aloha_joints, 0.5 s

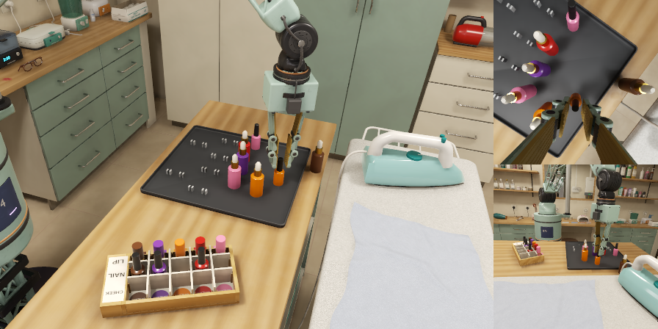R joints -25 46 93 0 41 -92, 791 351 93, -1 0 -100, 89 45 -1, 27. Torso joints 148. Camera 956 -569 729, -22 78 -58, 95 30 4
[-0.431, 0.811, 1.627, 0.001, 0.713, -1.606, 0.15, 0.148]

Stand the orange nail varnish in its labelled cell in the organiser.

[-0.431, 0.817, 1.634, 0.001, 0.695, -1.605, 0.06, 0.148]
